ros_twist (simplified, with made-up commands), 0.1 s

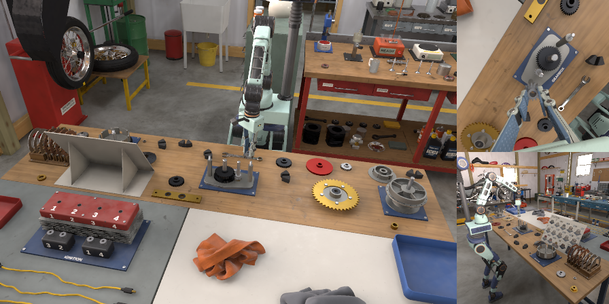R 502 -3 198, -1 -1 -100, -64 -77 1, 24. Base. Camera 1812 100 1111, -81 -12 -58, -17 99 3

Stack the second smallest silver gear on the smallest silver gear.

twist: {linear: {x: 0.000, y: 0.000, z: 0.000}, angular: {x: 0.00, y: 0.00, z: 0.00}}
gripper: {position: 0.002}
cmd_vel: {linear: {x: 0.000, y: -0.077}, angular: {z: 0.00}}
